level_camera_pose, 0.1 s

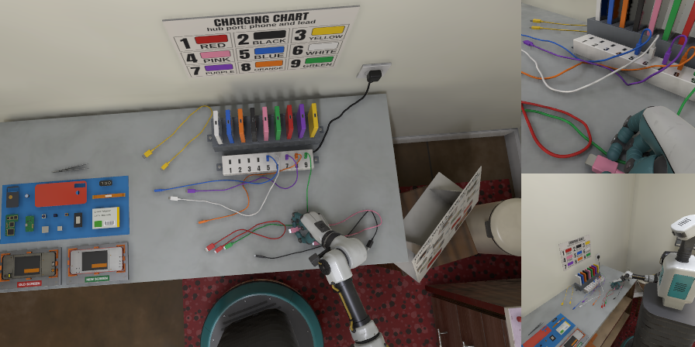R 96 1274 35, -48 87 -13, -32 -4 95, 4, tips 18 34 106, 18 61 107, 6 45 64, -10 43 56, -22 41 51. Base. Camera 2091, -1 99 17, 100 1 0
R524818259452587487468496595004t500500500i500500500m500500500r500500500l500500500 B500500500

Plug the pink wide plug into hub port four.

R525820258453587487468497595014t499492500i499509500m500499507r500497509l500498505
